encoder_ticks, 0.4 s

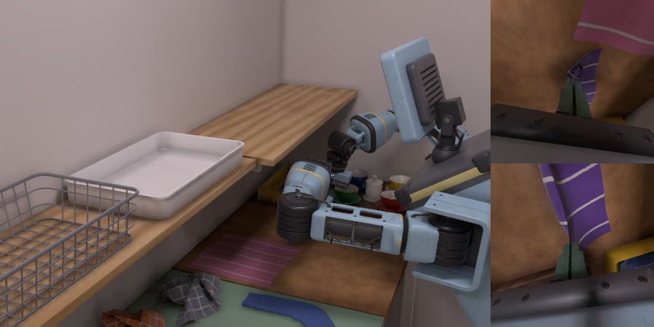R joints 148 43 -116 107 -84 68 -36, 550 -211 58, 20 5 -98, 97 12 20, 2. L joints 127 20 -90 101 -97 73 -6, 526 -17 59, 21 -27 -94, 98 5 20, 2. Torso joints 298. Base. Camera -142 1552 842, 47 -82 -33, -87 -49 0
3734,2539,723,3265,1089,2824,1635,2,3495,2276,1023,3195,949,2876,1975,2,298,0,0,2048

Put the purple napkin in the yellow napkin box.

3759,2581,743,3361,919,2782,1759,3,3519,2323,1016,3289,783,2825,2043,3,298,0,0,2048
